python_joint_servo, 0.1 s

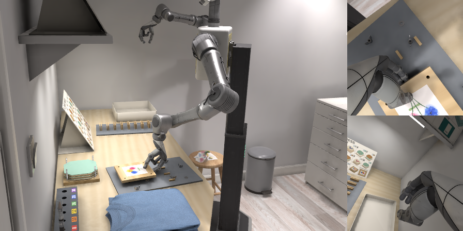R joints 52 95 -31 130 83 -72 46, 550 -366 552, 0 -1 -100, 99 17 0, 22, tips 15 32 134, 26 70 136, 7 70 135, -11 43 71. L joints -32 60 -23 122 25 -61 -106, 265 518 42, 58 42 -70, 57 40 72, 19, tips 16 -35 134, 25 -72 136, 7 -69 136, -11 -44 71. Torso joints 904. Base. Camera -171 1937 772, 21 -93 -30, -97 -23 2
right.servo_j([0.904, 1.658, -0.533, 2.277, 1.456, -1.248, 0.802])
right.gripper.move(0.022)
right.move_thumb(0.015, 0.032, 0.134)
right.move_index(0.026, 0.070, 0.136)
right.move_middle(0.007, 0.070, 0.135)
right.move_ring(-0.011, 0.043, 0.071)
left.servo_j([-0.561, 1.052, -0.406, 2.135, 0.430, -1.064, -1.849])
left.gripper.move(0.019)
left.move_thumb(0.016, -0.035, 0.134)
left.move_index(0.025, -0.072, 0.136)
left.move_middle(0.007, -0.069, 0.136)
left.move_ring(-0.011, -0.044, 0.071)
torso.move(0.904)
base.move(0.000, 0.000, 0.000)

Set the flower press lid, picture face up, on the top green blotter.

right.servo_j([0.903, 1.659, -0.532, 2.278, 1.457, -1.247, 0.802])
right.move_thumb(0.015, 0.031, 0.135)
right.move_ring(-0.011, 0.043, 0.072)
left.servo_j([-0.579, 1.035, -0.403, 2.138, 0.377, -1.054, -1.838])
left.gripper.move(0.000)
left.move_thumb(0.019, -0.063, 0.122)
left.move_index(0.024, -0.055, 0.130)
left.move_middle(0.006, -0.051, 0.128)
left.move_ring(-0.011, -0.044, 0.068)
